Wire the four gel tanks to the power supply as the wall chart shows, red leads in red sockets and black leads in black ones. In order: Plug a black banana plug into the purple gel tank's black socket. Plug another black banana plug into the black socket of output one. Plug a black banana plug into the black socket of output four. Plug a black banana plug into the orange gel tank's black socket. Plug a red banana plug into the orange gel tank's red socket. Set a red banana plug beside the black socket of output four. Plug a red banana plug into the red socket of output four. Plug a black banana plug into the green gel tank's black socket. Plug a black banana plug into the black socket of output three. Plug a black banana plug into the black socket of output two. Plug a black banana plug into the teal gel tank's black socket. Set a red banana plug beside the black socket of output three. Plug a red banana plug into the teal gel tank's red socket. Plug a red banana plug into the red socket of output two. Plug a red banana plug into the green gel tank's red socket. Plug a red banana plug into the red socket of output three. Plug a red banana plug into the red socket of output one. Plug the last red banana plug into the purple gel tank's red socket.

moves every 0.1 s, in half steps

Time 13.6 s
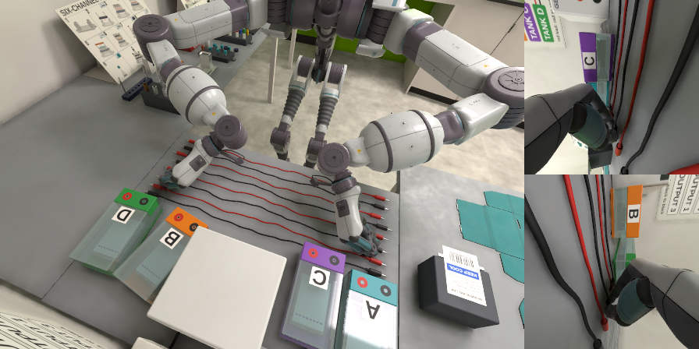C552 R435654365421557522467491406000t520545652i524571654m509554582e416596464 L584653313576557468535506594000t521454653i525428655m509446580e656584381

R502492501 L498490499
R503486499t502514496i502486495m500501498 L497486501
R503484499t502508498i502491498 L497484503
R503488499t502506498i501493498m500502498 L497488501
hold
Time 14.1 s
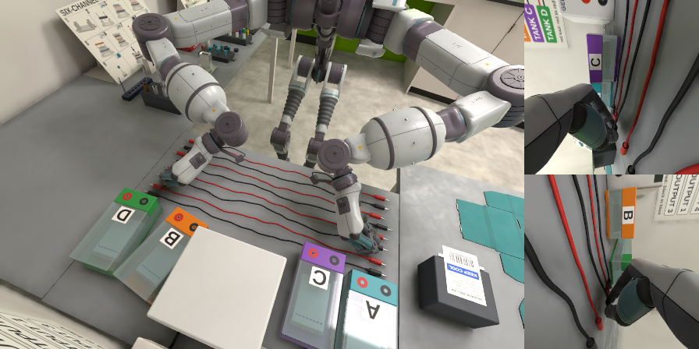C552 R435651365421557522467491406000t521544653i525571655m509555579e416595464 L583650313576557468535506594000t521454653i525428655m509445580e656583381

hold
hold
R505484498e502486496 L497490501e496488498
R512468497e504478491 L495478502
R524454491500496500500t501509498 L493470501502500505500
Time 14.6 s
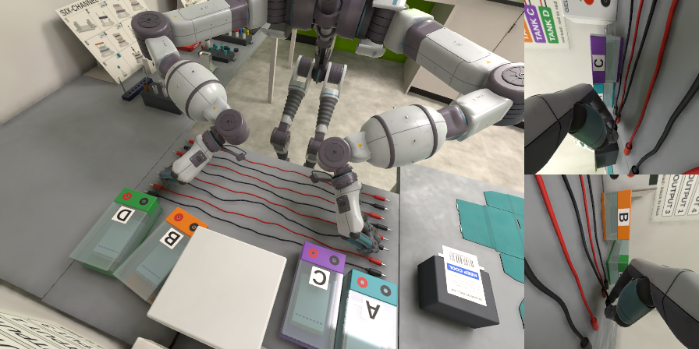C552 R436649364421557522467491406000t521543653i524571654m509556578e417593463 L582648313576557468535506594000t521454653i525428655m509445580e656581381

R535454487502492501500t501508498 L496470500506500511500
R542458482502486501500 L496470498506500516500
R546466482502480501500 L495474496507500519500
R545474483500478500500e503480495 L495476496509500519500
R542478484500476500500 L495476496509500519500
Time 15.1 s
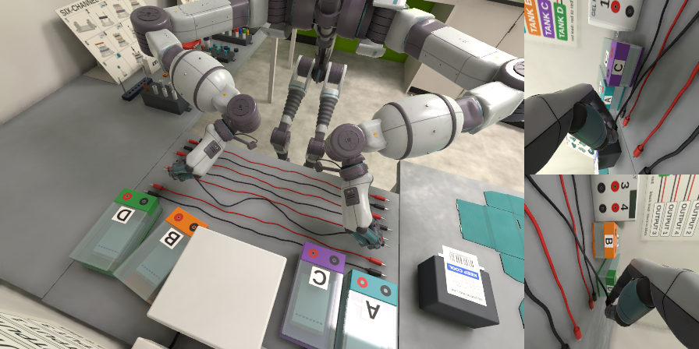C552 R447637359418556511482492402000t520544653i524571655m509556578e418588460 L580641313567569472534506594000t521454653i525428655m509445580e661579383

R542480484503476499500 L495478496509500519500
R542484484503478499500 L494480493509500519500e518488508
R542486484502476501500 L495480491507500519500
R540486485500476500500 L495480491506500520500
R538486485500478500500e500488500 L495482491508502521500t504483494m500499499
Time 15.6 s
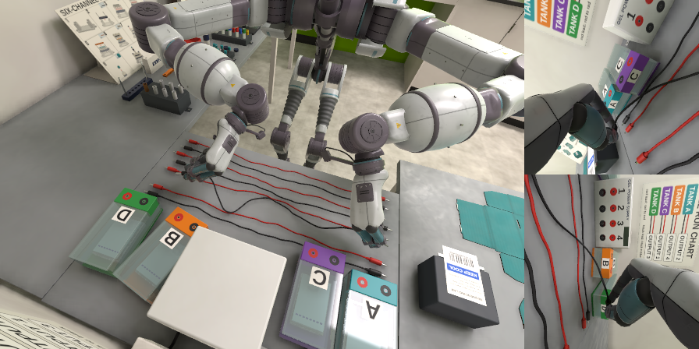C552 R459633354417556493504494400000t520544653i524571655m509556578e419585460 L578635311553582477533505594000t521454653i525428655m509445580e667577385

R538486485502478501500e501486498 L495482491509502519500
R538488485503476499500e496488505 L496482489507500519500
R537490486501476498500e495492506 L496484489507500519500
R535488487500478500500t501508498i501492498 L496484489509500519500
R535488487502478501500t501507498i501493498 L496484489509500519500
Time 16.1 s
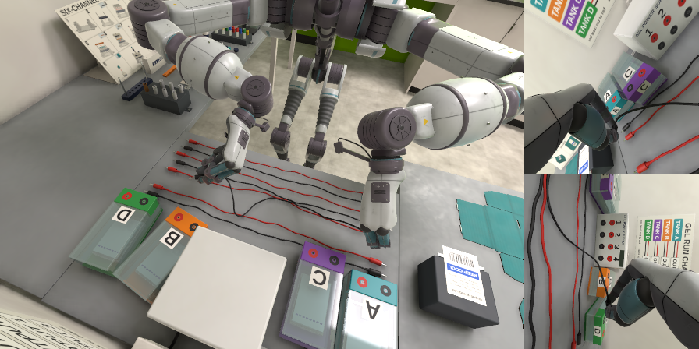C552 R469629350420556477525495403000t520544653i524571655m509556578e419582460 L576631309537591483533504594000t521454653i525428655m509444579e671577388

R535488486502476501500 L496486489507500519500
R535490486501476498500 L496486489507500519500
R533492486501478498500t501508498i501492497e498490504 L494488489508502521500
R533492486502478501500t502510497i502490496 L494486489508502521500
R535492487502478501500t501508498i501492498 L498488490507500519500
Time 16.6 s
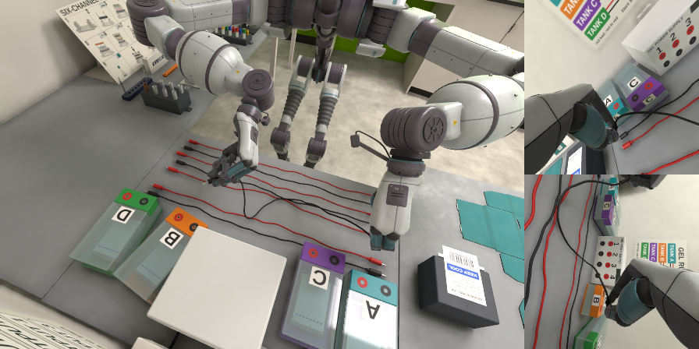C552 R479627345427556461545497411000t520544653i524570654m509556578e418580460 L574627306519598490533503594000t521454653i525428655m509444579e675579390

R533492486501478498500i501494498 L496488489507500519500
R531490486501480498500i501493498 L494488489507500519500
R530490487500480500500i501492497 L495486487509500519500
R533492486502478501500t501507498i501493498e499488502 L497488488509500519500e507500503
R531492486502478501500t501508498i501492498e500488500 L497488488507500519500
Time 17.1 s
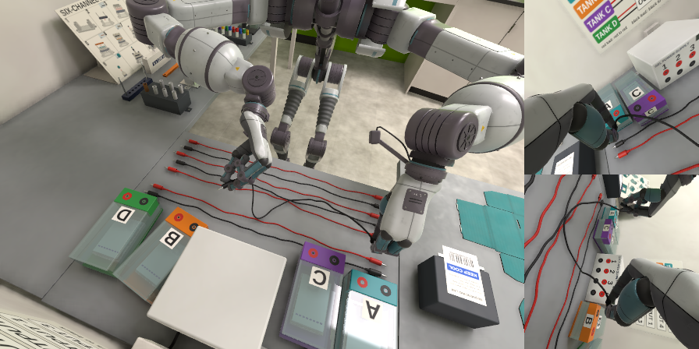C552 R488624341435556449560498420000t520544653i524571655m509556578e419579460 L572624303504600496533502594000t521454653i525428655m509444579e677580391

R531492486500480500500e500488500 L494488489507500519500
R531494486501480498500t501507498i501493497e503490497 L494490489509500519500
R532492484503480499500e501492498 L495488487506500520500
R531494486502480501500e505494494 L495490487506500520500
R533492486500480500500t502508498i501492498 L495492487507502519500
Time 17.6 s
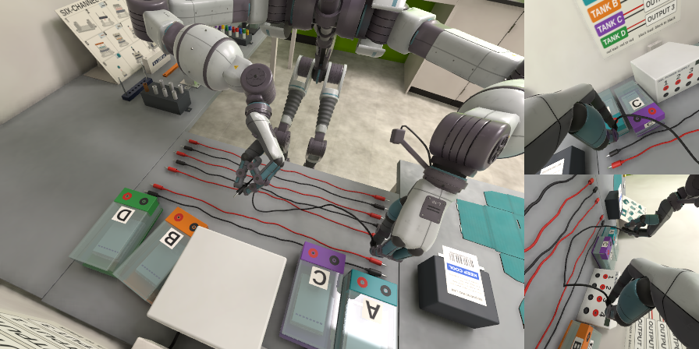C552 R498622336446557438575499434000t520544653i524571654m509556578e420576459 L570621300484599504533502595000t521454653i525428655m509444579e679582392

R532490484501480498500i501493498 L493490486507502519500
R530494483503482499500t502507498 L493490486509500519500
R532494484502482501500 L492492488509500519500
R532496484500480500500 L491492487507500519500
R532494484500482500500 L491494485507500519500
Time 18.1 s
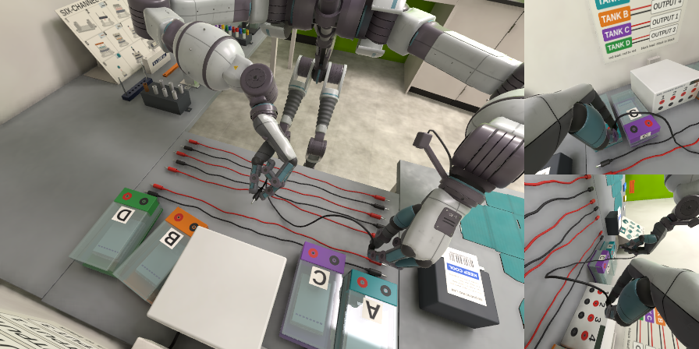C552 R507620332458557430586500449000t520544653i524571654m509556578e422574456 L568618297468594511533501594000t521454653i525428655m509444579e679585392

R533496482500482500500e513480486 L489492486507500519500
R533496480501482498500e517478483 L489498486508500517500
R532498479503484499500t502509498i501492498 L489504486507500519500
R532500479502484501500t502508498i501493498 L488508488507500519500
R533506476500488500500 L488520492508500517500
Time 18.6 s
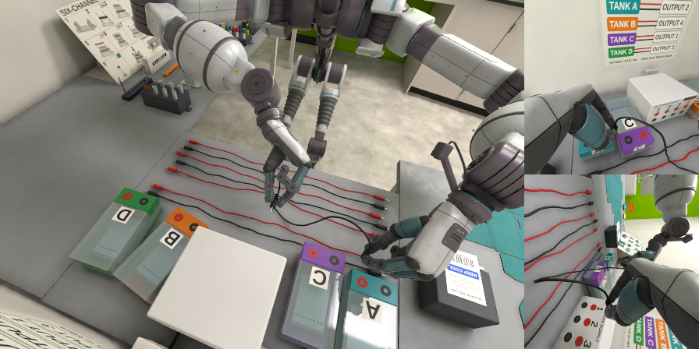C552 R516620327468558425592500461000t520544653i524571655m509556578e426569451 L564617293454587517534500594000t521454653i525428654m509444579e677590391

R533514471500492500500 L487524494506500516500e501518503
R522526471 L487530499
R508528473 L491526500
R500520485 L494514504
hold
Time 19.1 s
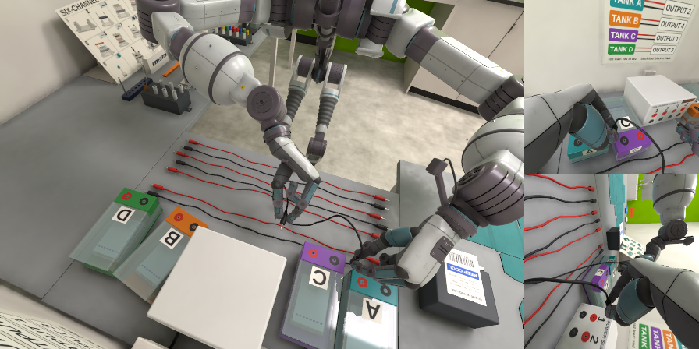C552 R521625319472558424594501466000t520544653i524571655m509556578e431572445 L561624293447582520534500594000t521454653i525428654m509444579e676593391

hold
L500500500
hold
hold
hold
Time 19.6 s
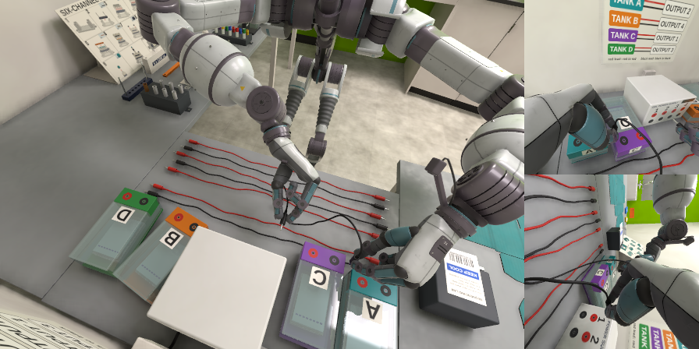C552 R521625319472558423594501466000t520544653i524571655m509556578e431572445 L561624293447582519534500594000t521454653i525428654m509444579e676593391

hold
R496524489
R492548479
R488562473i501492497
R488560474i501493498 L498502499t505483494
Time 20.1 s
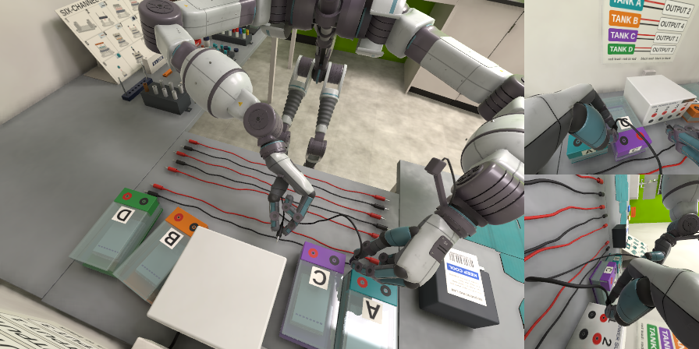C552 R519635315472558424594501466000t520544653i524571655m509556578e432578444 L561624293447582519534500594000t521454653i525428654m509444579e676593391

R489558475498500499500e510536489 L490502508501498503500
R491554476e509534491 L481506518
R492544479 L477514516
R491532481 L475518511
R494518484 L481516507
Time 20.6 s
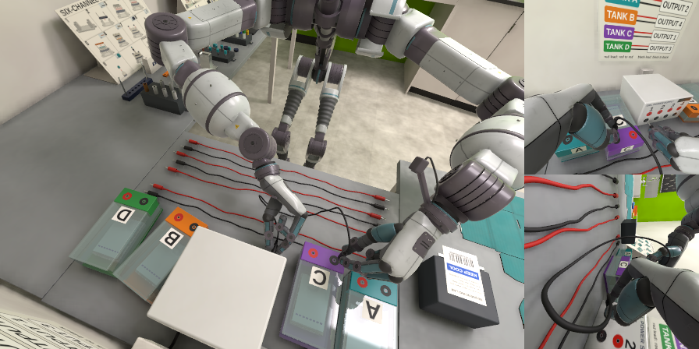C552 R517647309472558423594500466000t520544653i524571655m509556578e435586441 L555627296446582519533500594000t523454653i525429654m509444579e676594390

R495510491 L489510504
R497502497 L497504503
hold
R500500500
hold
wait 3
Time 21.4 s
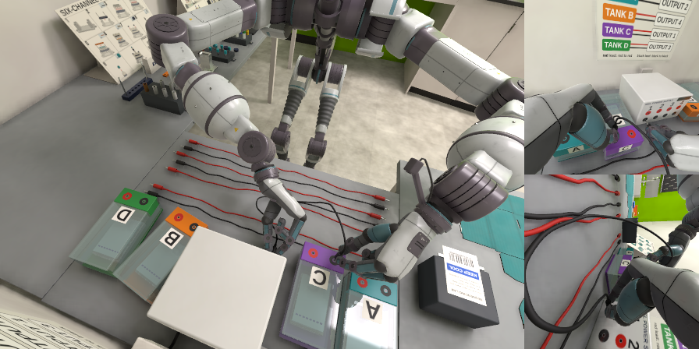C552 R517648308472558423594500466000t520544653i524571655m509556578e436587440 L555628296445582519533500594000t523454653i525429654m509444579e675595390

R499500497 L499502502
R498500495500498500500 L497506501
R497500492 L497508501t502483494
R499500493 L500508500
R500500496 L502506501
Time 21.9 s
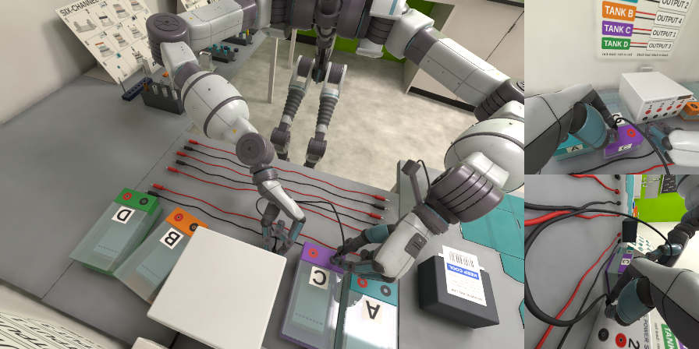C552 R516648306473558423594500467000t520544653i524571655m509556578e436586440 L554630296445582519533500594000t522454653i525429654m509444579e675596390

R499500497 L502504501
R499500497 L500504500
R499500497 L500504500
R499500497 L500504500
R500500496
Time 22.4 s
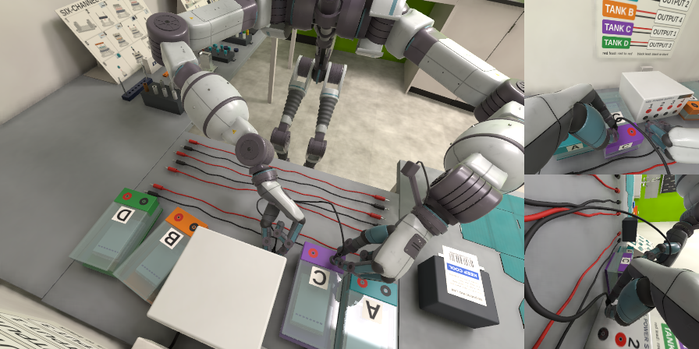C552 R516648306473558423594500467000t521544653i524571655m509556578e436585439 L554630296445582519533500594000t522454653i525429654m509444579e675596390

R499500497
hold
hold
hold
L500502500
R500502496 L500504500
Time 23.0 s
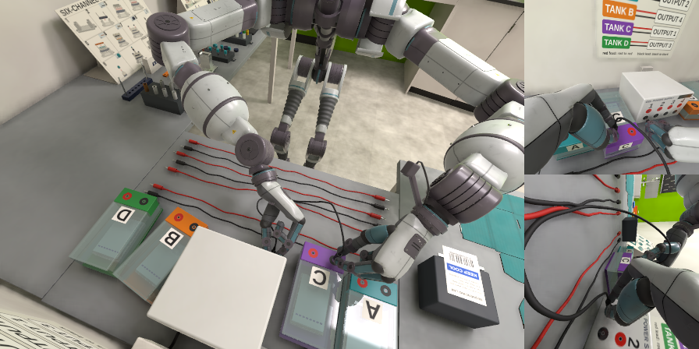C552 R516648305473558423594500467000t521544653i524571655m509556578e437585439 L554630297445582519533500594000t522454653i525429654m509444579e675596390

L498506499
R498500495t500508498i501492497 L498506499
Rt500510497i502490496 L500506500
R498502495t500512496i502488496 L500508500
Rt501514495i502487495
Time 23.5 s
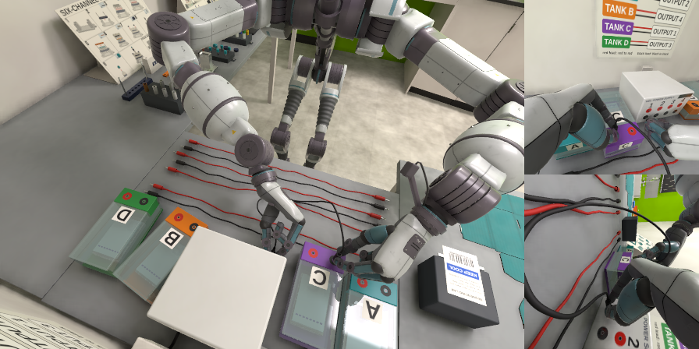C552 R516648305473558423594500467000t521544653i525570654m509556578e437585439 L554631297445582519533500594000t522454653i525429654m509444579e675597390

R499502493t501515495i502485495 L498508499
Rt501517495i503483494
R496502494
R496502494
hold
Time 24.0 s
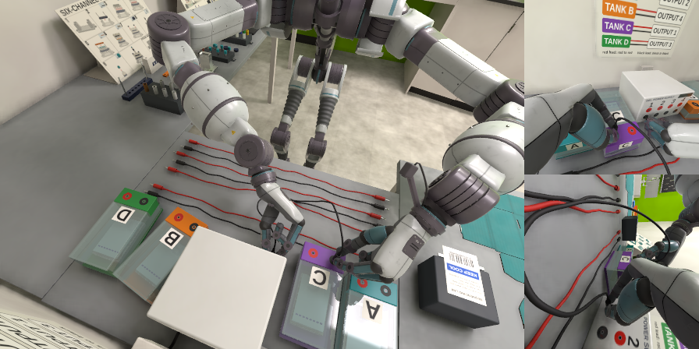C552 R515648304473558423594500467000t520545653i525570654m509556578e437585439 L554632297445582519533500594000t522454653i525429654m509444579e675597390

hold
L500504500
Rt502513496i502488496 Lt502487496i502513495
R500502500t501504499i501496499 L498502499t501496499i501505499
R502502501t500499500i500501500 L498498499t500501500i500499500
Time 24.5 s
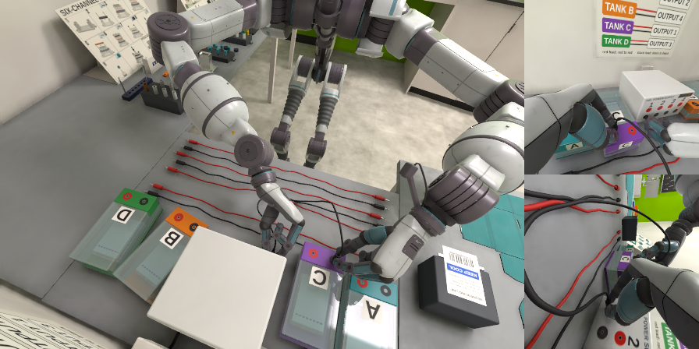C552 R515648304473558423594500467000t520544653i525571655m509556578e437585439 L554632297445582519533500594000t522455653i525428655m509444579e675597390

R501506503 L498498499
R503508503t500499500 L496500500497500501500
R503508503i500501500 L496500500t500501500i500499500
Rt501498500i500502500 L496498500
R500504500 Li500499500
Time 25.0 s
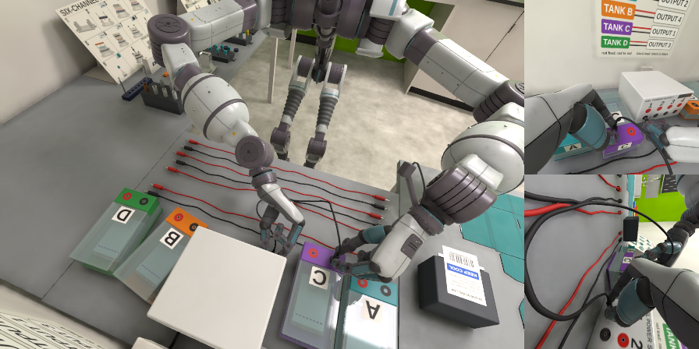C552 R516649305473558423594500467004t520541653i525573655m509556578e437586439 L553631297445582518533501594002t522457653i525426655m509444579e675597390

R500502500
Lt501500499
L500500500i500501500
Rt501503500i499499500m500498515 Lt500500499i499500500m500502514
Rt501506500i500496500 Lt499502500i499504500
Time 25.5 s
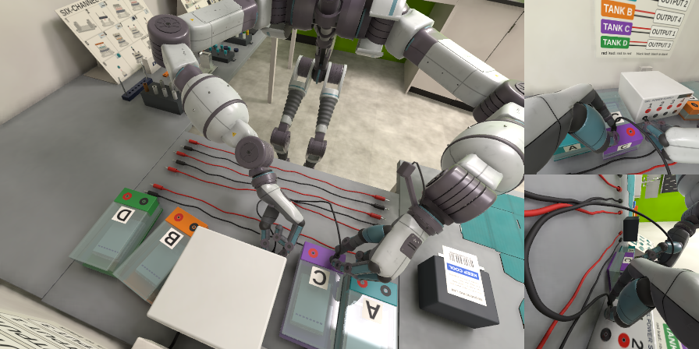C552 R516649305473558423594500467002t521541653i524573655m509554587e437587439 L553631297445582518533501594002t522458652i524426655m509446587e675597390

Rt501501500 Li500504500
Rt501501500i500499500 Lt500502501i501505500
Rt502515495i502487495m500500499 Lt501494499i501506498
Rt504530488i505474488m500499496 Lt502479493i503519492m500500497
Rt505540482i507465482 Lt504466486i506531484m500501496
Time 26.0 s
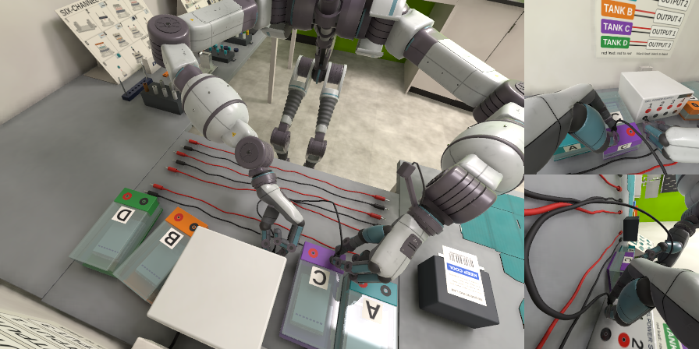C552 R516649305473558423594500467000t521544653i524570654m509554590e437587439 L553631297445582518533501594000t521457652i525431654m509446591e675597390

Rt505538483m500500496 Lt505464484i507533482m500500496
Rm500500496 L500500500t504470488i505529486m500500496
R501500498m500500496 L500502500t504477492i504522490m500500496
R500500496t506537483m500500496 L500506500t503484495i502516494m500500496
R498500490 L498514499t503485495i502515494m500500496e500498500
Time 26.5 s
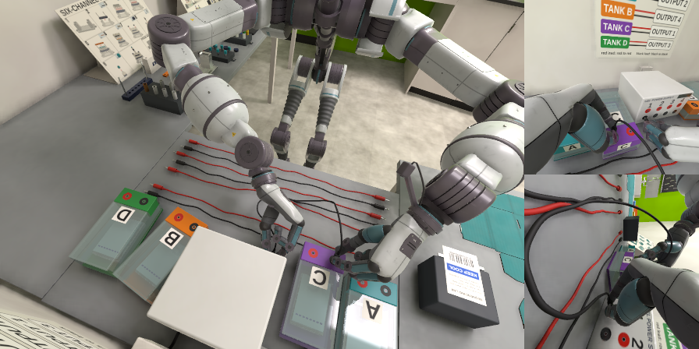C552 R516649305473558423594500467000t520544653i525570654m509554585e437587439 L553632297445582518533501594000t521457652i525431654m509446585e675597390

R496500485m500500496 L498522499t503483495i503517494m500500496
R494500480 L500528500t503479493i504521491m500500496
R491502476 L498536499t504475491i505525489m500499497
R490504473m500501498 L496542498t504472489i505528486m500499498
R489504471 L496544500t504468487i506531485m500499499
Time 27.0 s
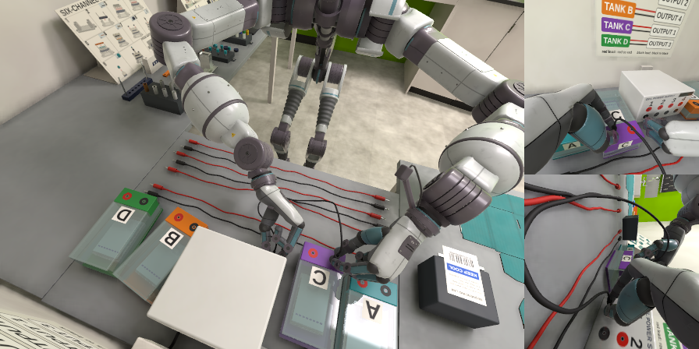C552 R515649303473558423594500467000t523544653i525570654m509554580e439585438 L553634297444581517533502594000t522456652i525431654m509445579e675598390

R488504473 L496538500t505465484i507534482m500499499
R492506479500500500500m500501499
hold
Lt504466485
Rt502529488i504474488 L496534500t503474490i505527488
R495506487t500510497i501491497 L496524500t501491497i501510497
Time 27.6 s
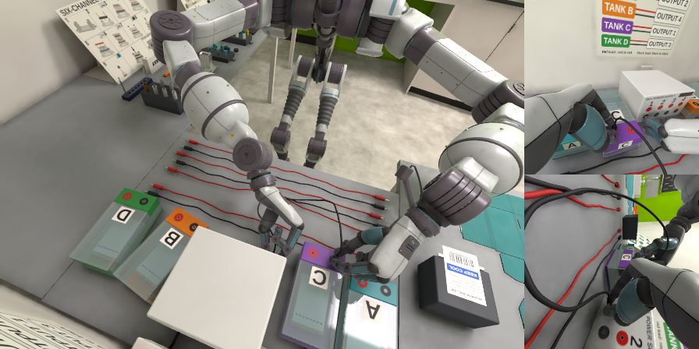C552 R515648302473558423594500467000t523544653i526570654m509556579e439584437 L553634297444581517533502594000t522456652i524430654m509444579e675598391

R498506495t500499500i499500500 L496512498t500501500i501500500
R500506500i499501500 L498504499
R500504504i500501500 L498496499i500499500
R502500510t500501500i500501500 L503488499t500500499
R504494515t500499499i499502499 L507484499i500499499
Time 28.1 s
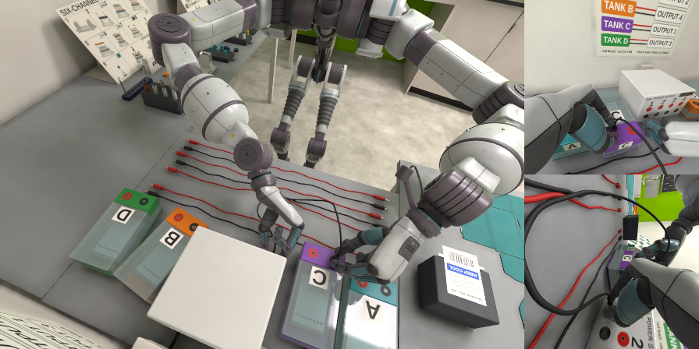C552 R515649303473558423594500467003t523541653i525572655m509556579e438586438 L553633296445582518533501594002t521459652i525428655m509444579e675597390

R506482520i499502499 L512476497
R510470527t501499499 L516468494499500497500t501500500e504478500
R512458536500502500500t500499500m500500502 L520456494497500492500t500500501i499498501m500501503
R513448548500506500500t499499501i500502501m500496505 L524450496495500482500t500501501i499497501m500502508
R513440561500518500500t499500501m500500507e480488519 L525448498490498473500t500501501m500501509
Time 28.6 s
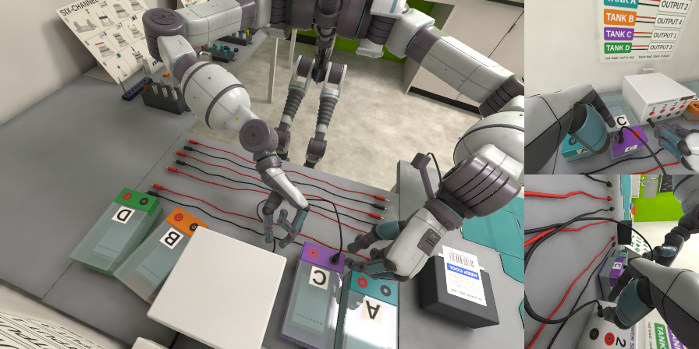C552 R518642311472558423594500466005t523539653i524574654m509555580e433583443 L558625295448584517533501594002t522458652i524426654m509445580e676591390

R510432569500530500500t499500500m500500505e483490517 L523450502487498470500t500501501i500498500m500500504
R499434572498536499500i499501500m500503506e487492514 L527458508488500468500t500501501m500500503
R487442571498538499500e487488514 L530464512488500468500m500500503
R471456568498538499500t499500500m500500503e490488513 L530472516488498468500i499499500
R459466565497538501500m499500502e486488516 L528480524486498467500m499500504
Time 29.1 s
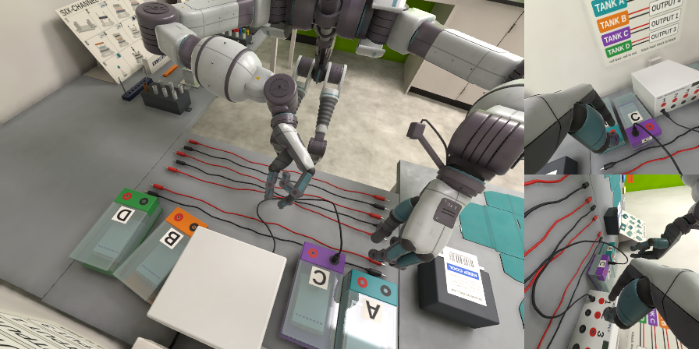C552 R516625330452557434580499441007t522539653i524576654m509556589e429580447 L566614297474596507532502595005t521460653i524424655m509446589e677580391

R450478561499538502500m500500502e490490513 L528490530486500467500
R442486555500540500500m500500502e490492513 L527498532488500468500
R438490548500540500500e490498511 L525502531488498468500
R437496546500538500500m500499501e493496510 L522506532489498466500
R436500543499538502500m500499501e494498508 L522510534489500466500
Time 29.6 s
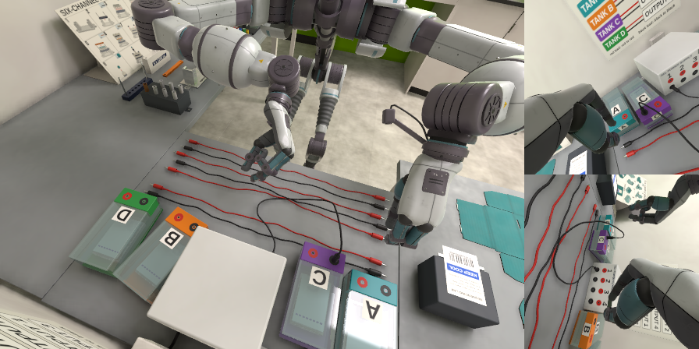C552 R499620348431557455553497415006t521539653i524576654m509555592e424579452 L576613305506600494531504595005t521460653i524423655m508446592e679574392

R433500540497540501500e491498509 L519510535488500468500
R433504540500540500500e491502509 L519516535488498468500
R431504539500540500500e494502508 L520516533491498467500
R428508537499538502500e490504513 L517516534491500467500
R425512538499538502500e492508512 L517520534488500468500
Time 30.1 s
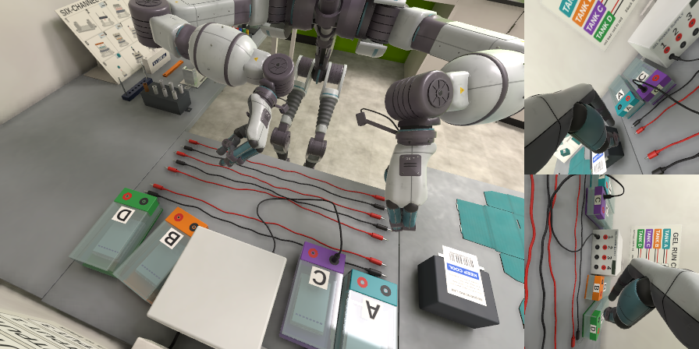C552 R480620360420557481520495402006t521539653i524576654m509554593e421580456 L583616314535592483532505595005t521460653i524423655m508446592e679571392

R425510538499540502500e490508513 L517522534488498468500
R422514539500540500500e488510516 L519526535489498466500
R419518537500538500500e483512523 L519530535489498466500
R416522538500538500500e481514527 L518534533488498468500
R414530542499538502500e480518528 L514542531488498468500
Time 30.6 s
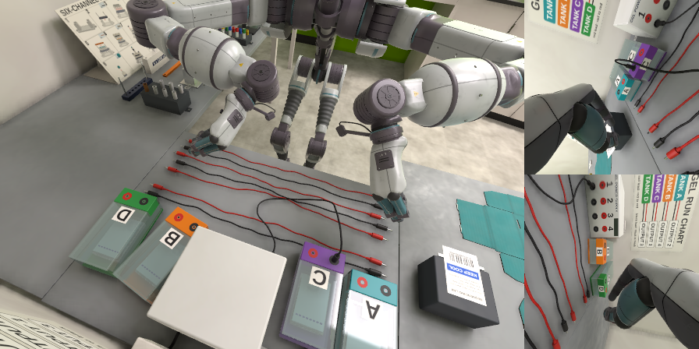C552 R459624372418557509485494401006t521539653i524576654m509554593e417583462 L589623323561575474532507595005t521460653i524423655m508446592e675571391

R418538539499534502500e482522529 L513546528488498468500
R433552531500524500500e482526529 L510556522491500472500
R455558521500512500500e487522523 L505558513493500477500
R476556513e493524515 L505554509
R491544505 L503538503
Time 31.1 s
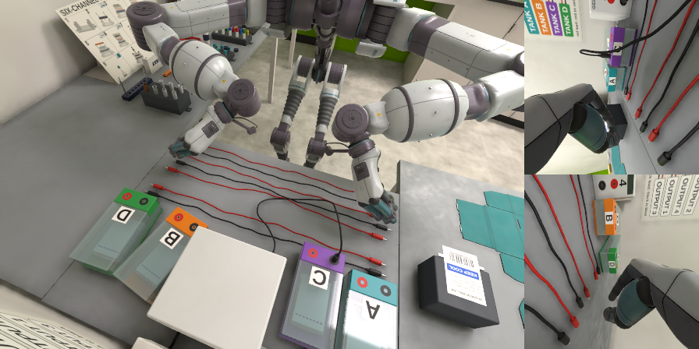C552 R443637380421557524467493406006t521539653i524576654m509554593e413589469 L592636328576558469533507594005t521460653i524423655m508446592e669575387

R499524502 L502522501500500500500
L500508500
R500500500
hold
R500504500 L500504500
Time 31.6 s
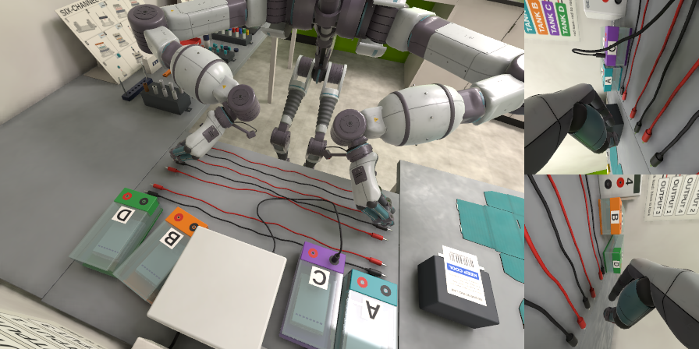C552 R443640380421557523467493406006t521539653i524576654m509554593e413591469 L592639328576558469533508594005t521460653i524423655m508446592e669576386

R502520501 L500522500
R501536503 L499540502503500499500
R501546503500498500500 L499550502e487518494
R503544503 L497548501
R503536503500498500500 L499540502
